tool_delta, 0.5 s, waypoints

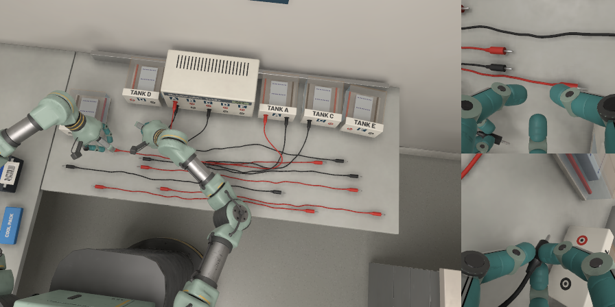R -303 1171 394, -56 70 45, 8 -49 87, 7, tips 0 -12 146, 8 4 146, -11 8 146. L -411 1128 318, 27 94 -20, -89 17 -42, 26, tips 0 21 147, 17 -10 147, -18 -11 147. Base. Camera 1242, 0 97 25, 100 0 0

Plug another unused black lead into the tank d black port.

R518541470453472524493t500511494i488493493m514488491 L569562418500501500501t500501500i500500500m500500500 B500500500
